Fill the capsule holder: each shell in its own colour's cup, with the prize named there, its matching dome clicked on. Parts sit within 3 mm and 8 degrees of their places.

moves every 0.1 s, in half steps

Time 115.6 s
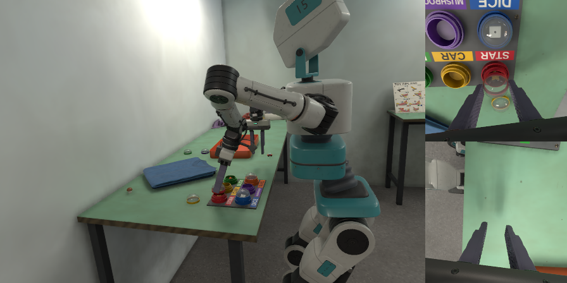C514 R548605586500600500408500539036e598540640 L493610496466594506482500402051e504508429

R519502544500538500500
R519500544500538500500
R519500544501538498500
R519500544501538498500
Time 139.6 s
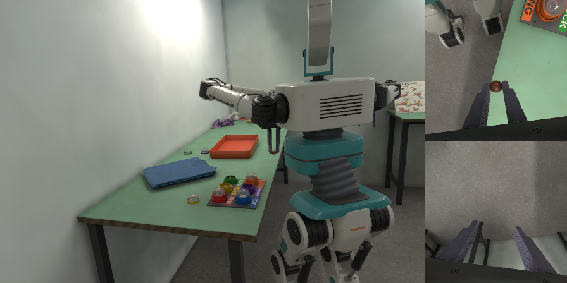C514 R738603680526591532422500563073e711539584 L568600570499600507400499493025e496516559

L603500507499524497500
L590498506501520498500
L565500504501514498500
L540500503501510498500
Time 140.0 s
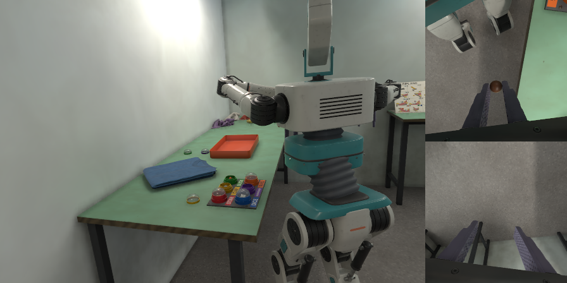C514 R738603680525591532422500563073e711539584 L588600570500600507400499508025e514517569

L517500500
hold
hold
hold
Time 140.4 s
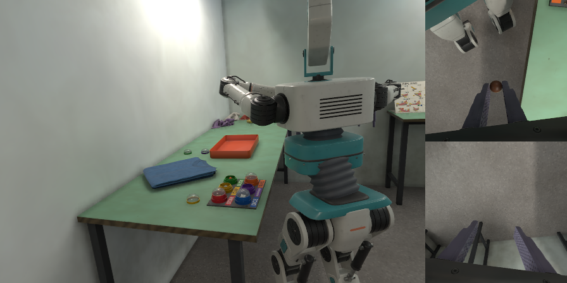C514 R738603680525591532422500563073e711539584 L590600570501600507401500510025e516517570

B500500502
B500500507
B501500514
B502500522
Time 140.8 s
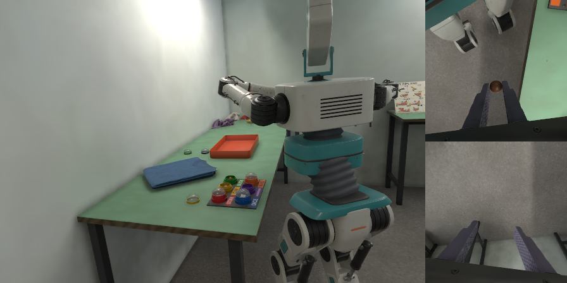C514 R734603683525591532421500561073e710539586 L588600570501600507400500508025e514517568

R497500501 B502500530
B502500537
R497500501 B503500543
B503500549
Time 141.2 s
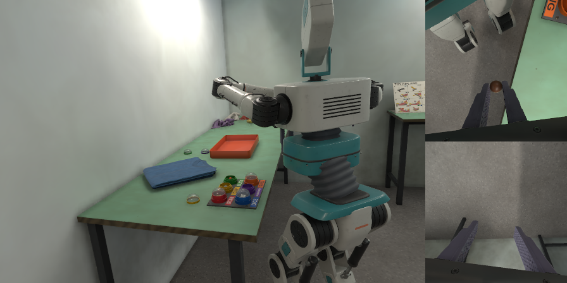C514 R713603697521591535415500552073e699539599 L581600569500600507400500497025e507517559

R497500501 L497500501 B503500555
L498500499 B504500561
B504501566
R497500501500498500500 B504501571
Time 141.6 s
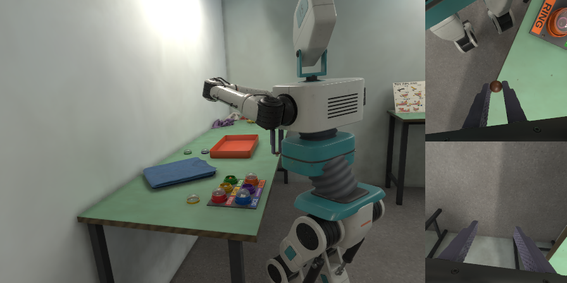C514 R669603718513591538406500533073e679539616 L566600564498600507403500477025e498517542

B505500574
B505500577
B505500580
B505500582
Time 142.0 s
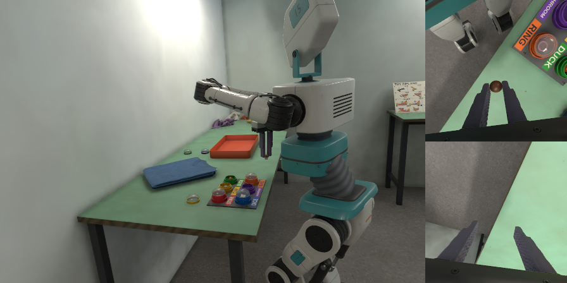C514 R622603728505592540401500512073e649539633 L553600557497600506410500457025e490517518

B505501582
B505501583
B505500583
B505500582
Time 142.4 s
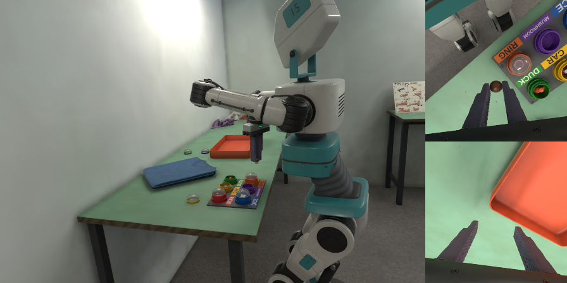C514 R563603728495591540401500487073e614539642 L540600545496600505424500436025e489517491

B505500579
B505501577
B505501574
B504500571
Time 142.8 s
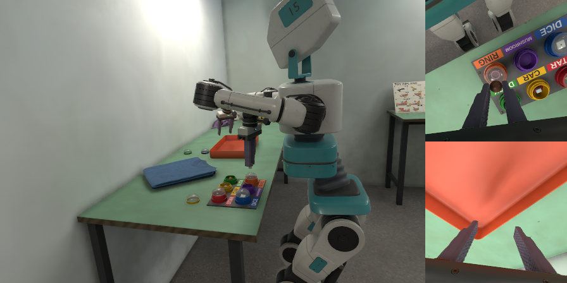C514 R504603711484591537408500461073e580539642 L530600529494600504443500418025e494517466

B504500566
B504500561
B504500556
B503500550
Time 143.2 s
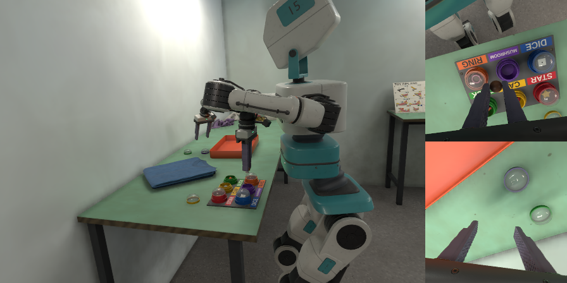C514 R467603691478591534416500445073e553539637 L525600516494600503459500409025e502517448

R501500503 B502500544
R503500503 B502500537
B502500530
B502500523
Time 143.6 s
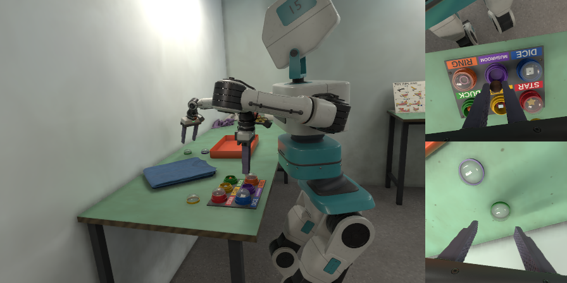C514 R448603677474591531423500437073e537539631 L524600509494600502469500405025e508517437

B501500515
R503500503500502500500 L499500502 B500500507
hold
hold
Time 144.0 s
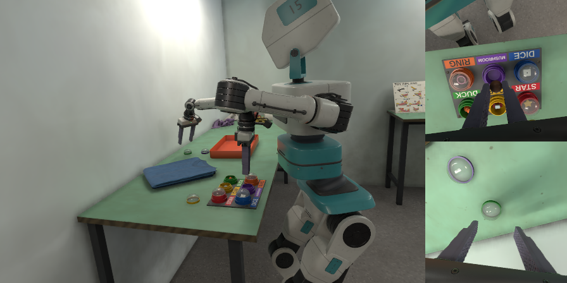C514 R445603675474591531423500436073e533539630 L524600508493600502471500404025e510517435

hold
hold
R503522510
R503544520
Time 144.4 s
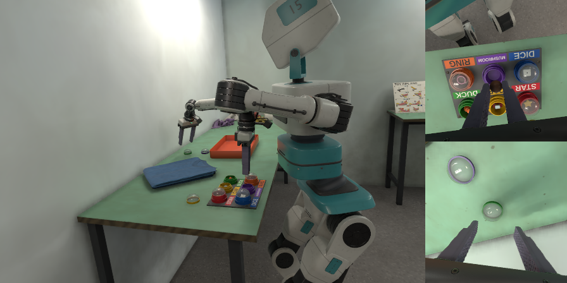C514 R445604675474591531423500436073e533540630 L524600508493600502471500404025e510517435

R504554523
R503550520 L499504502
R501540513 L500528504
R500532504 L501554509
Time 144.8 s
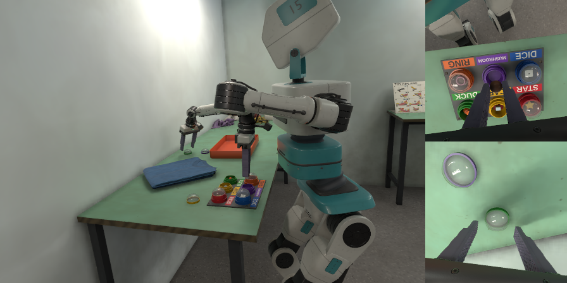C514 R446615680474591531423500436073e531545627 L524603508493600502471500404025e510518436

R498528499 L501564507
R498526499 L501560503
R500518500 L500536500
R502512501 L500512500
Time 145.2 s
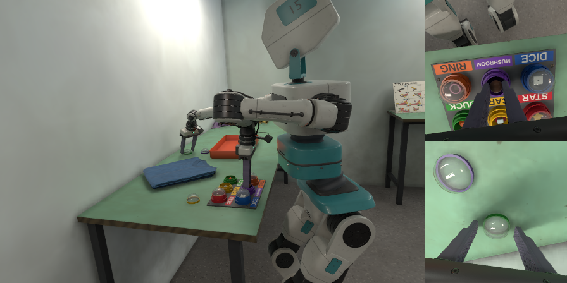C514 R446621680474591531423500436073e530547626 L524615509494600502471500404025e508525439

L500502500
hold
hold
R498500499500500500471 L500500500500500500510
L500500500500500500505
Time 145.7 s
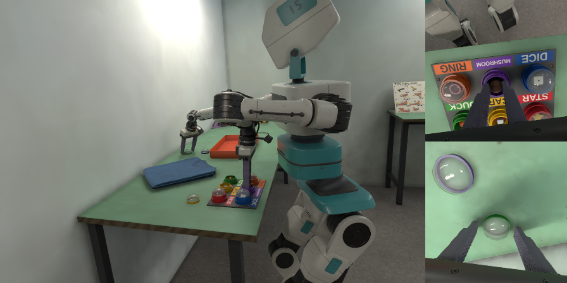C514 R446621680474591531423500436073e530547626 L524615509493600502471500404025e508525439

hold
hold
hold
hold
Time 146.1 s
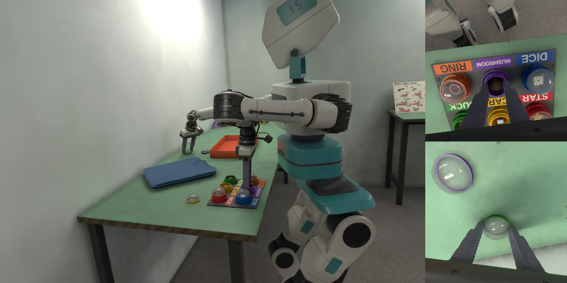C514 R445621680474591531423500436051e530547626 L524615509493600502471500404030e508525439

hold
R500500500500500500492
R502492501 L500496500
R502476501 L500490500
R500452500 L500484500500500500520
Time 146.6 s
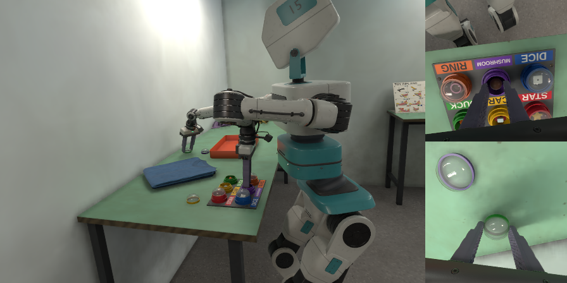C514 R446617680474591531423500436050e530546627 L524613509493600502471500404030e508525439

R500428500 L500480500
R500426500 L501484498
R501444498
R500468500
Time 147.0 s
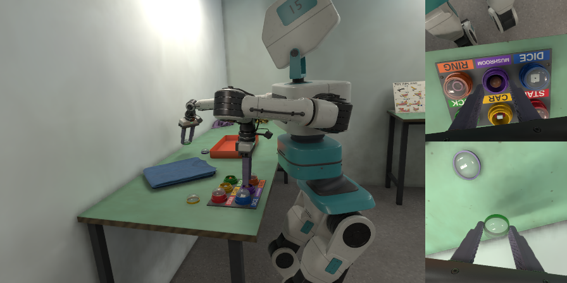C514 R445604679474591531423500436050e532540629 L524611509494600502471500404050e508523438

L499500502
R500498500
hold
hold
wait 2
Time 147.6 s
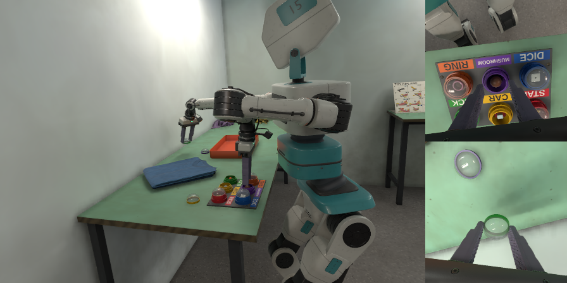C514 R446603680474591531423500436050e532540629 L524611509494600502471500404050e508523438

R503500493500506500500 L499492497
R508500486500512500500 L493484495
R514500471500520500500 L480476486
R518500460500528500500 L467472476
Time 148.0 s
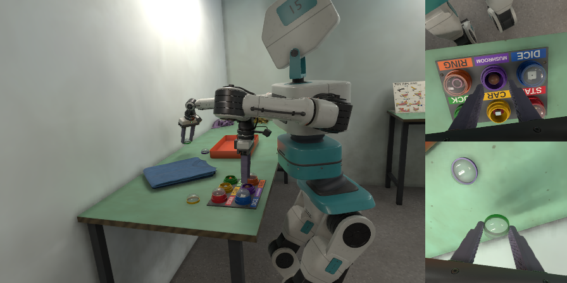C514 R447603676477591533418500443050e534539630 L522607508493600502471500404050e509521436

R521500452500534500500 L448476464
R525500449500538500500 L432486454
R525500449498540499500 L424494448e517500447
R525502449498538499500 L423498445e517502451
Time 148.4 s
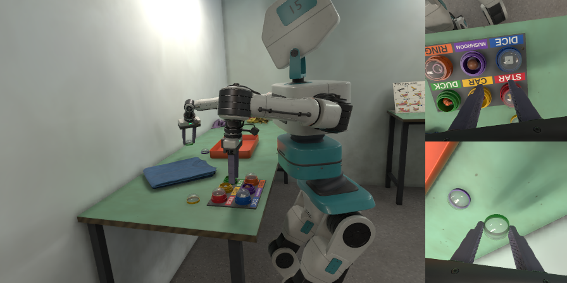C514 R452603665486591539405500467050e536539631 L508604499494600502471500404050e512521424

R525502448498538499500 L421500445e517508453
R525500448500538500500 L421502445e515508463
R523500449500538500500 L421500445
R525500449499538497500 L420498446
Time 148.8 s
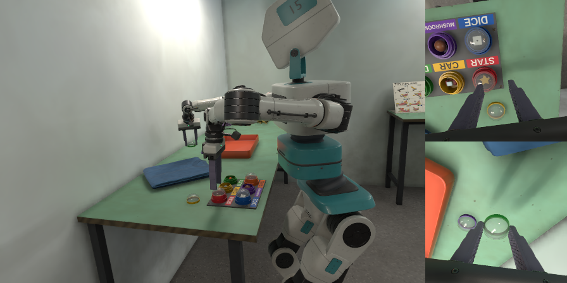C514 R457603654498591541400499495050e533539630 L490604487494600502471501404050e515522415

R525500449498538499500 L422500447
R523500447498538499500 L428500449
R525502448500538500500 L438500456
R525502449500538500500 L450500465
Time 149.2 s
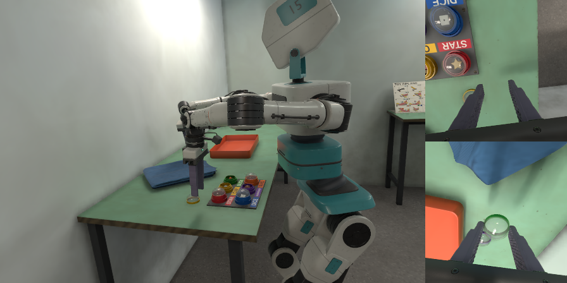C514 R462603643509591540403500524050e530539627 L474604477494600502471501404050e516525411

R525500449498538499500 L464500477
R525500449498540499500 L479500487
R525500449501540498500 L491500494
R525500449501538498500
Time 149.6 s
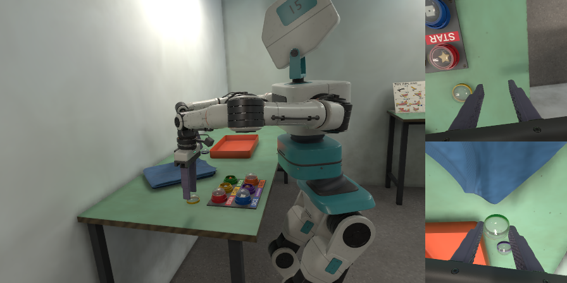C514 R467603631521591535414500551050e526540624 L469604474494600502471500404050e516526411

R525500449500538500500e489496489
R525500449498538499500e492484493
R523500449498538499500e492480493
R523500449500538500500e493480491 Le500498500
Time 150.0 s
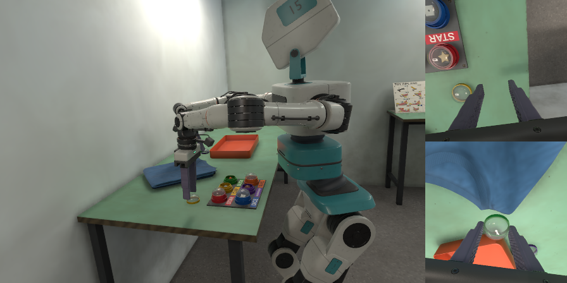C514 R471603621529591529430500571050e524538621 L469604474494600502471500404050e516526411

R525500449500538500500e494478493 Le500500500
R525500449500538500500e496478494 L500500500
R523498447498538499500e501488498
R524500451498536499500e500496500
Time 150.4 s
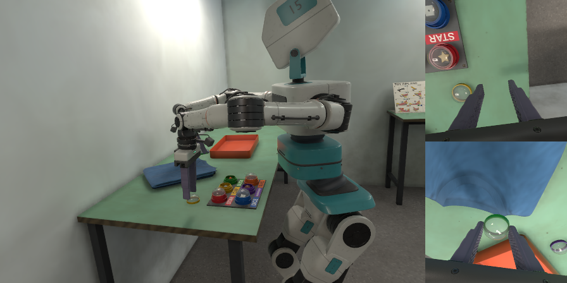C514 R477603609537591518456500590050e523534620 L469604473494600502471500404050e516526411

R514500471500522500500e500500500
R504500491500508500500
hold
hold
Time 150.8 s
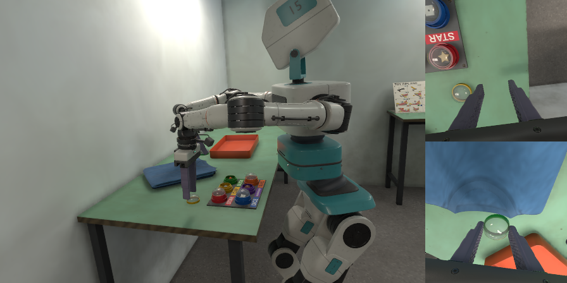C514 R478603605538591514465500594050e523534620 L469604473494600502471500404050e516526411

R510500480500516500500
R521500459500532500500
R525500449500538500500
R525500448500538500500
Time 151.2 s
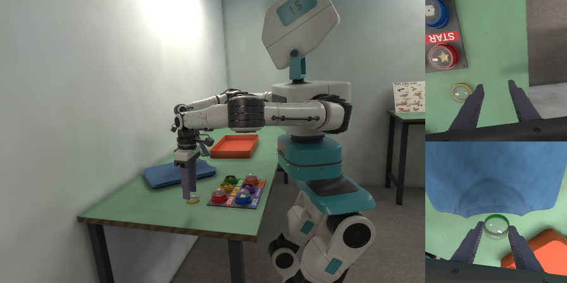C514 R482603597540591507484500599050e524534621 L469604473494600502471500404050e516526411

R525500449500538500500
R525500449498538499500
R525500449498538499500
R523500449500538500500
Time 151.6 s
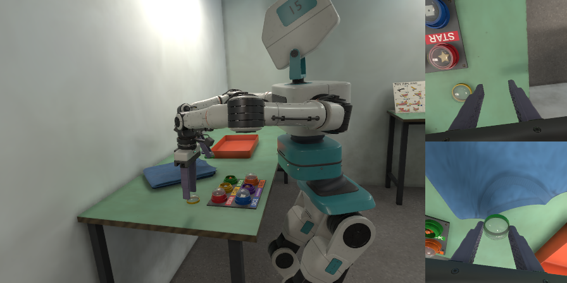C514 R487603586540591495512500599050e526535624 L469604473494600502471500404050e516526411

R525500449500538500500
R525500449498538499500
R525500449498538499500
R523500447498538499500
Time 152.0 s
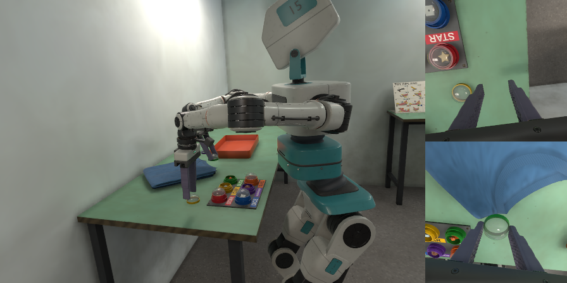C514 R492603575537591484540500592050e530536627 L469604474494600502471500404050e516526411

R523500449500538500500
R525500449500540500500
R525500449500540500500
R525500449498538499500
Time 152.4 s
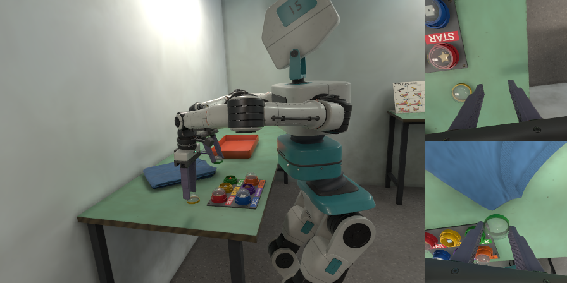C514 R497603563530592474565500576050e533536630 L469604473494600502471500404050e516526411

R523500449498538499500e513492510
R525500449498538499500
R525500449500538500500
R525502449501538498500
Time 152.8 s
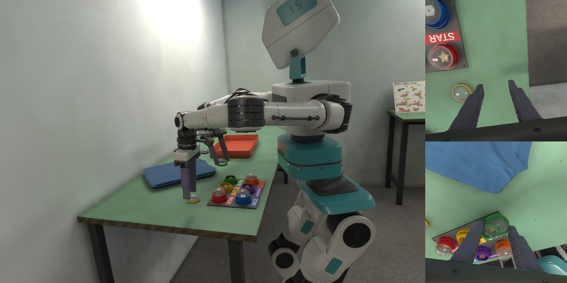C514 R501603553523591467582500557050e536535632 L469604473494600502471500404050e516526411

R523504449498538499500
R523510449498538499500
R523518453500536500500
R522524457500532500500
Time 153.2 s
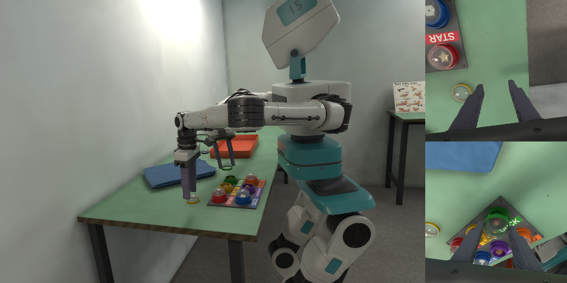C514 R507605541511591461596500529050e536536632 L469604474494600502471500404050e516526411

R514524469500524500500
R509522482500514500500
R505514493
R501506498
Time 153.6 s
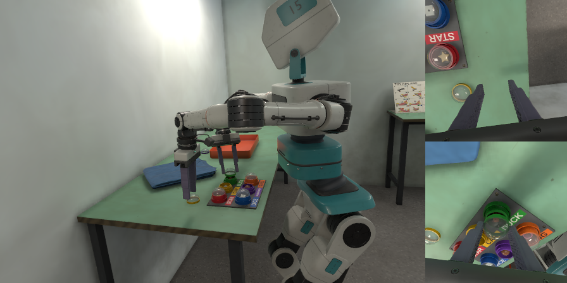C514 R509610536507591460599500517050e535537631 L469604473494600502471500404050e516526411

hold
hold
R499506502
R499512502
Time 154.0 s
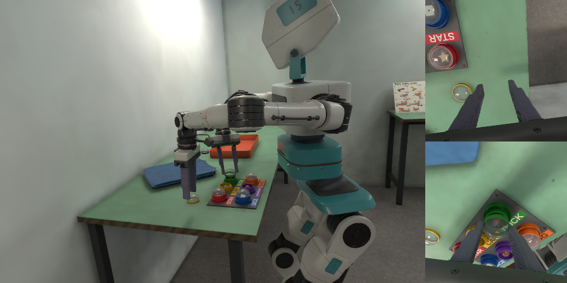C514 R509611536507591460598500517050e535537631 L469604473494600502471500404050e516526411

R499516502
R498514499
R498510499
R500506500
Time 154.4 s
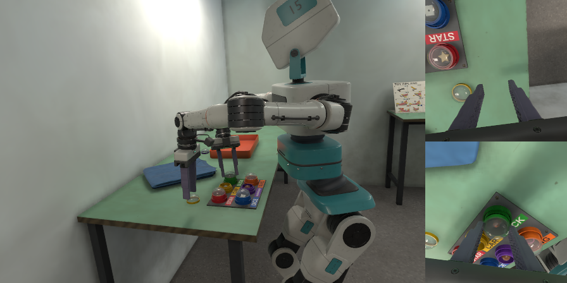C514 R508614536507591460598500517050e534539630 L469604473494600502471500404050e516526411

hold
hold
hold
R500500500500500500510
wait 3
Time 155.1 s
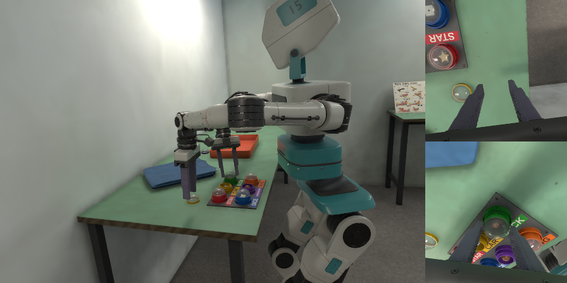C514 R509614536507591460598500517061e534539631 L469604473494600502471500404050e516526411

hold
hold
R500494500508500501500
R500482500523500503500
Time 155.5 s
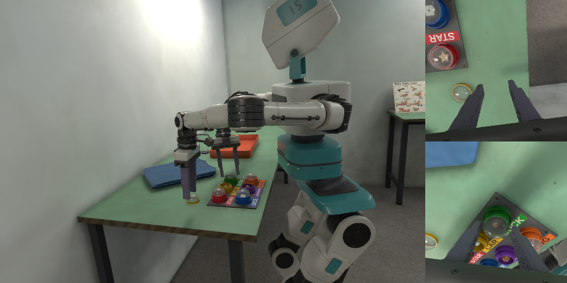C514 R509613536506593464598500517060e533538630 L469604474494600502471500404050e516526411

R499474502532500506500
R499474504536500508500
R500478506536500508500e447452434
R500484504536500506500e447454427
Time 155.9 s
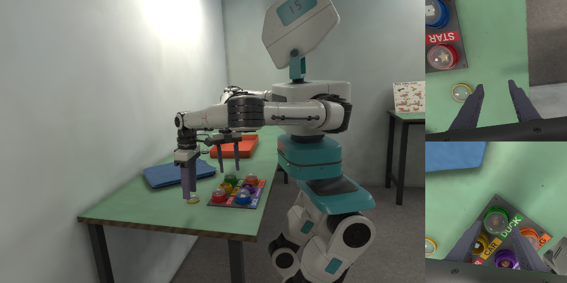C514 R508608537502600490599500517060e522530619 L469604474494600502471500404050e516526411

R499490504528500505460
R499498502514500503460
R500504500504500501460
R500506500
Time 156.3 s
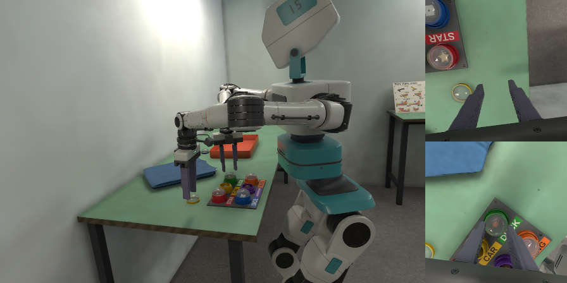C514 R508607537500600500599500517031e516526611 L469604474494600502471500404050e516526411

R500510500500500500474
R500512500
R500510500
hold
hold
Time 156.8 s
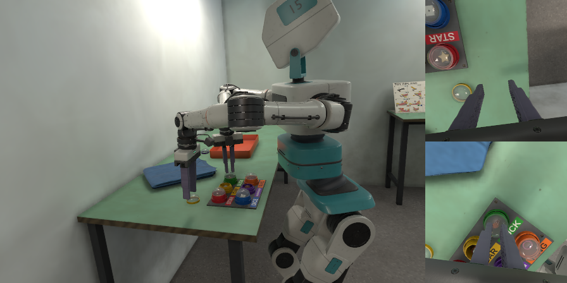C514 R508609537500600500599500517016e516527610 L469604473493600502471500404050e516526411

R502514501
R502522501
R502528501
R501534503
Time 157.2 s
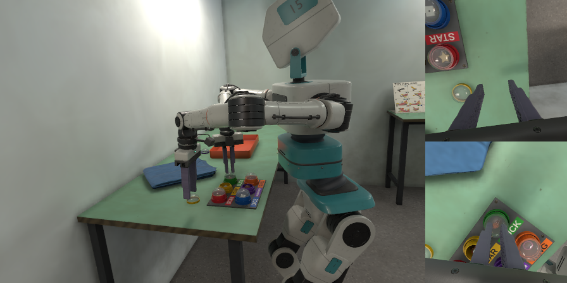C514 R508609537499600500599501517016e516527610 L469604473493600502471500404050e516526411

R502536501
hold
R501538503
R501538503499500497500
hold
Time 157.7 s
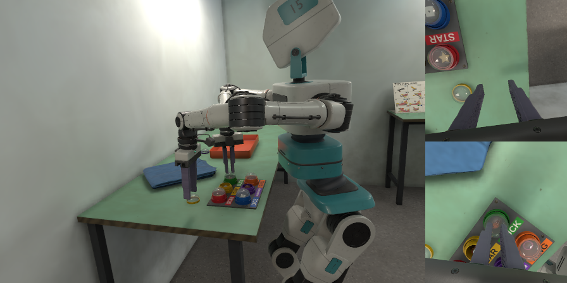C514 R508609537499600500599501517016e516527610 L469604473493600502471500404050e516526411

hold
R501522503
R501508503
R502502501
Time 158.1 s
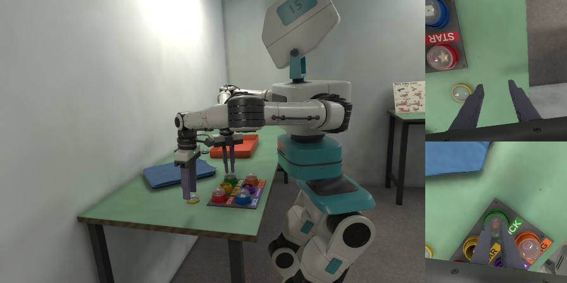C514 R508609537500600500599500517016e516527611 L469604473494600502471500404050e516526411

hold
R500502500
hold
hold
R502484501 L499502508500500500523
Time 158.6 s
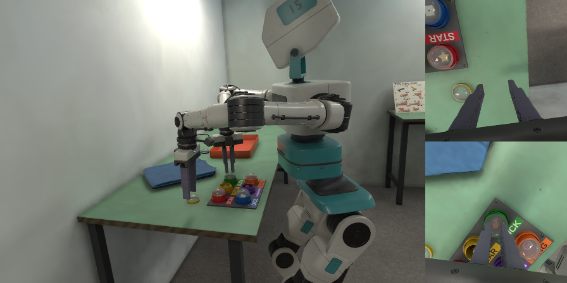C514 R508609537500600500599500517016e516527611 L469604473493600502471500404050e516526411

R500470504500498500540 L498502521
R495476517500494500540 L498502542499500497500
R489492539500488500540 L497502561498500495500
R479500569500476500540 L494510579498500495500
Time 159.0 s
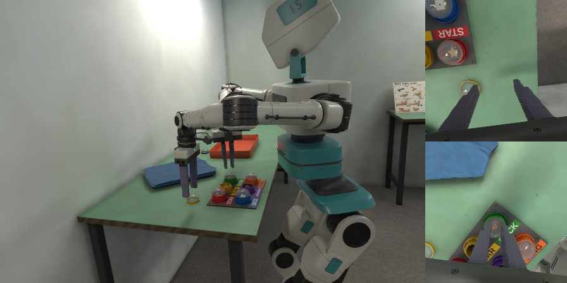C514 R508605540500600500598500520019e520526615 L469604480495600502471500404070e512526419

R474502593500466500540 L496518587498500495500
R474502604500464500521 L497526578498500495500
R472502607500462500500e576510567 L496532559500500496500
R470500607502462501500 L497530533e492512536
